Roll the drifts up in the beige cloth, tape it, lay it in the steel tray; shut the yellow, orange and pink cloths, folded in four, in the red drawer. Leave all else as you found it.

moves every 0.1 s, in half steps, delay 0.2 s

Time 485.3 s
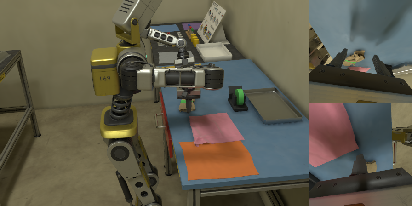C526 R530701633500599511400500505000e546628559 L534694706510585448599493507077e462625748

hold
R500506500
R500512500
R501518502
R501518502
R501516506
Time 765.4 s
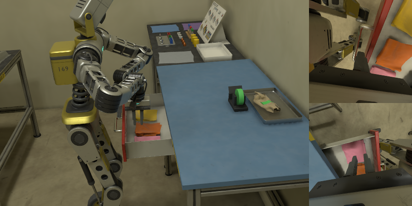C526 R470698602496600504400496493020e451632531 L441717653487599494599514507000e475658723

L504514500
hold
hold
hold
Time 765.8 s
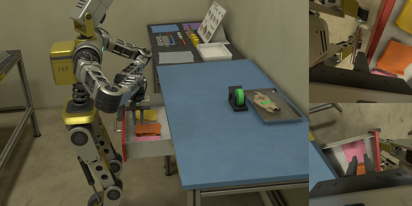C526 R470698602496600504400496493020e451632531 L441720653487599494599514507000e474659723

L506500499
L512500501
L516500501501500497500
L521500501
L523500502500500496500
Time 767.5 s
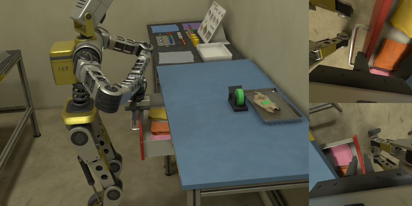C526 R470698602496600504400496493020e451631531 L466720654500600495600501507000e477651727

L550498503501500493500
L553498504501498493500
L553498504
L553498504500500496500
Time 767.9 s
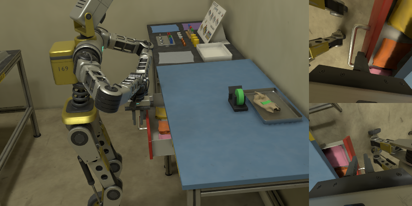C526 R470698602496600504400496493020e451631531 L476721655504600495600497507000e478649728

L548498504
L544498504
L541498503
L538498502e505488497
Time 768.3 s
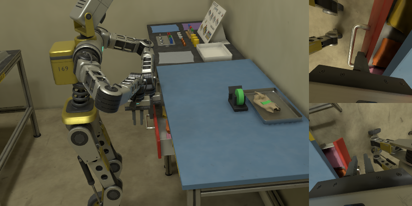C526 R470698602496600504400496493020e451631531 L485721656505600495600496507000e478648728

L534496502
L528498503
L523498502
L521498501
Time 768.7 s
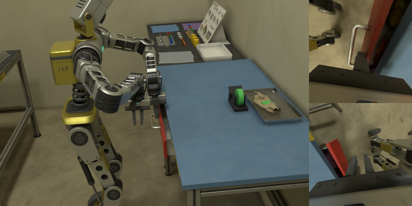C526 R470698602496600504400496493020e451632531 L491721656505600495600496507000e479647728

L518498500
L516498501
L513498500
L512498501
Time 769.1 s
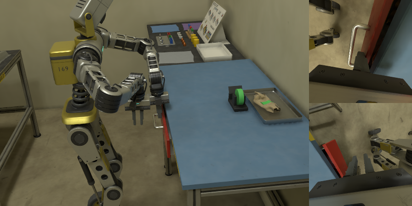C526 R470698602496600504400496493020e451631531 L494721656505600495600496507000e479646727

L507498501
L504498500
hold
L502500499
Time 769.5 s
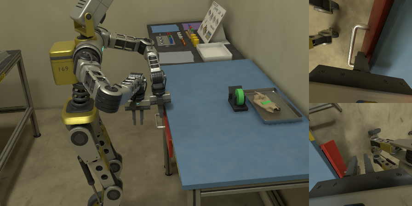C526 R470698602496600504400496493020e451631531 L496720657505600495600495507000e479646727

L502500499
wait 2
R500500500500500500505 L493488499
R500500500500500500515 L481476498499500503510
L473464499
R500500500500500500510 L471454500500500504512
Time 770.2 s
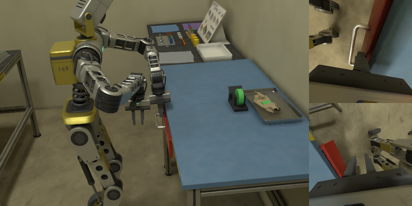C526 R470698602496600504400496493035e451631531 L495718656505600495600496507010e479645728

L474448501498500505500
R500500500500500500512 L474448501497500504516
L471448500497500504500e503472512
R500500500500500500515 L470452501499500503524
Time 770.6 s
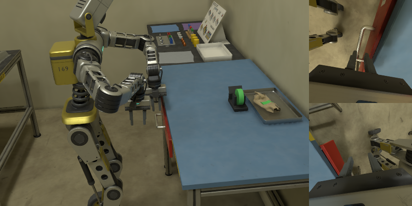C526 R470698602496600504400496493057e451631531 L489707656502600493600498507038e480641731

L465454501499500503500
R500500500500500500512 L461458501498500501518
L463464502498500501500
R500500500500500500506 L468468502498500501510
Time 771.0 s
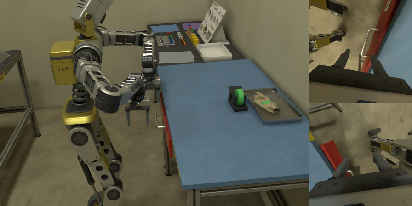C526 R470698602496600504400496493084e451632531 L481697657501600492600500507080e480636733

L475474503
L481482502
L489490501
hold
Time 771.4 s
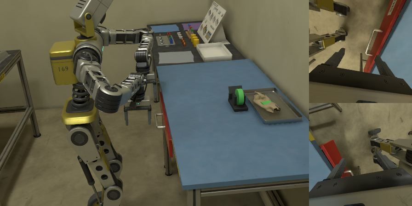C526 R470698602496600504400496493090e451632531 L476691657501600491600500507090e480634734

hold
hold
hold
hold
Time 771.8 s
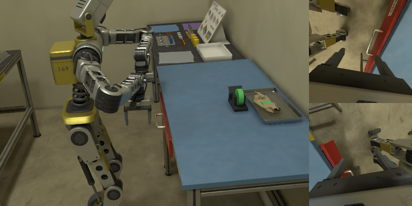C526 R470698602496600504400496493090e451632531 L475691657501600492600500507090e480633734

hold
hold
hold
hold
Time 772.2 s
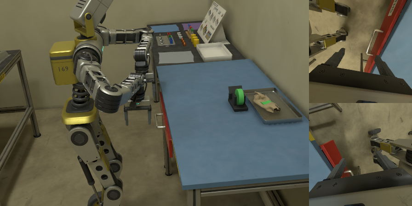C526 R470698602496600504400496493090e451632531 L475691657501600492600500507090e480633734

hold
hold
hold
hold
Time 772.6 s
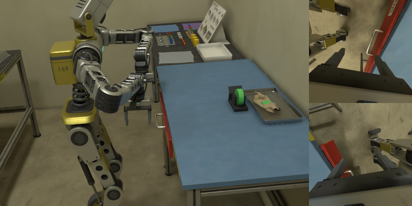C526 R470698602496600504400496493090e451632531 L475691657501600492600500507090e480633734

done
